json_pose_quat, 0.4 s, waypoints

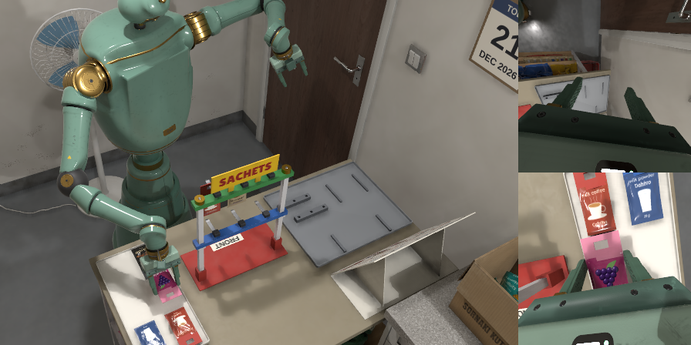R 539 -391 72, 33 -12 -93, -33 -94 1, 66. L 381 416 386, 21 37 -90, 45 78 43, 77. Base. Camera 1314 -998 1543, -43 57 -70, 76 65 7
{"right": {"position": [0.539, -0.391, 0.072], "rotation": [0.034, 0.969, -0.165, 0.178], "gripper": 0.066}, "left": {"position": [0.381, 0.416, 0.386], "rotation": [0.056, 0.251, 0.943, 0.211], "gripper": 0.077}, "base": [0.000, 0.000, 0.000]}

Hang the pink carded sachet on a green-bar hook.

{"right": {"position": [0.437, -0.285, 0.117], "rotation": [0.139, 0.956, -0.148, 0.212], "gripper": 0.063}, "left": {"position": [0.380, 0.416, 0.386]}}
